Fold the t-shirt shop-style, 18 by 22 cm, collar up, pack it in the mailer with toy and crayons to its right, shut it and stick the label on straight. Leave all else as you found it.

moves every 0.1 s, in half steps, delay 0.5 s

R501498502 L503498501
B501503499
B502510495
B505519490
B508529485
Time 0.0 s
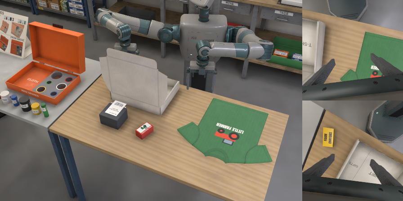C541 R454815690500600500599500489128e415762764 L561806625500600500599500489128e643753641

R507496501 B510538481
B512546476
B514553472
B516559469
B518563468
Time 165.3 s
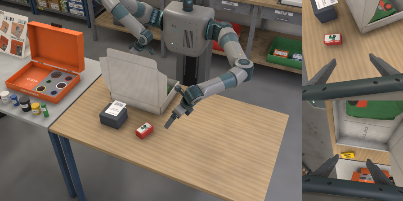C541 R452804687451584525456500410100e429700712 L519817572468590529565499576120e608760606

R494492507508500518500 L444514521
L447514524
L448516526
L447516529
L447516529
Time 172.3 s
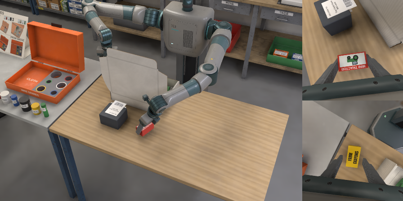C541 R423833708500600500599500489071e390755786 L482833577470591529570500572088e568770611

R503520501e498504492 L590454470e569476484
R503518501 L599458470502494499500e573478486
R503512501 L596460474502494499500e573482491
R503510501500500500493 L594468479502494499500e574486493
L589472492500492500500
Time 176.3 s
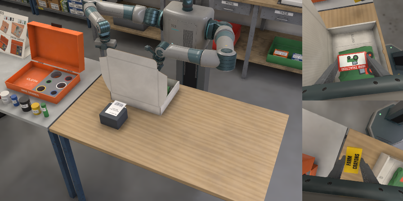C541 R421819710501600500597499476049e390754789 L483811655463591519545499589088e588745609

L432532520
L433536517e431522523
L437538516
L442536513
L459526508
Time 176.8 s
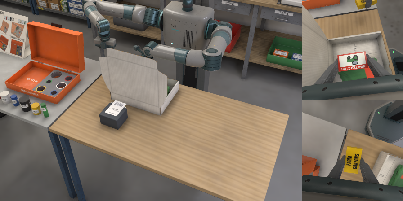C541 R421817710501600500596499472049e390754790 L467814660463591520545499589088e571747612

hold
hold
R503496501 L501498502
hold
hold
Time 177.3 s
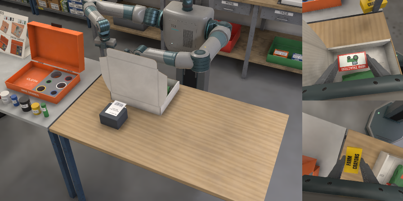C541 R421817710501600500596499472049e390754789 L453822664463591520545499589088e557752617

hold
hold
hold
L502498499
hold
hold
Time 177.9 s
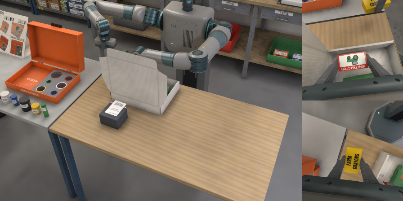C541 R421817710501600500596499472049e390754789 L451823664462591519545500589088e555753618

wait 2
L503512503
L503528503
L503542503
L503544501
L503540501
L503538501
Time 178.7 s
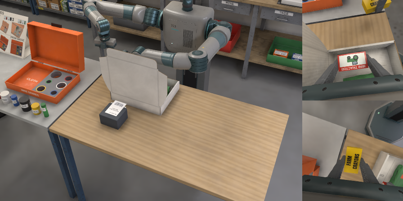C541 R421817710501600500596499472049e390754790 L451823664462591519545500589088e555753618

L503532501
L503528501
L503524501
L503522501
L503518501
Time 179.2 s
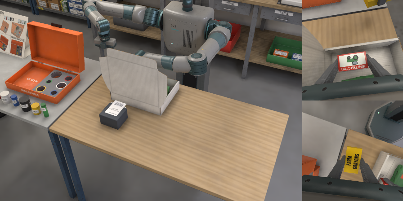C541 R421817710501600500596499472049e390754789 L451830664463591519545499589088e554758617

L503514501
L503510501
L503508501
hold
hold
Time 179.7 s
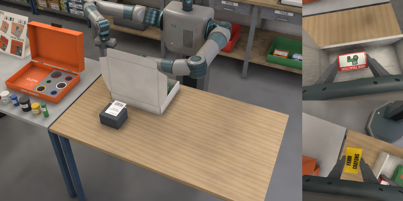C541 R421817710501600500596499472049e390754790 L451837664462591519545500589088e554762617

hold
hold
L503498501500500500510
L503498501500500500504
L503498501500500500506
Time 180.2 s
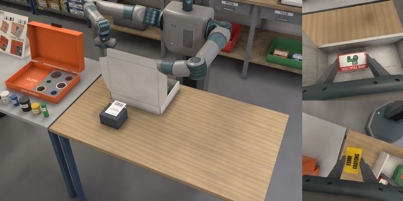C541 R421817710501600500596499472049e390754790 L451840664463591519545500589088e553764617

hold
hold
hold
hold
hold
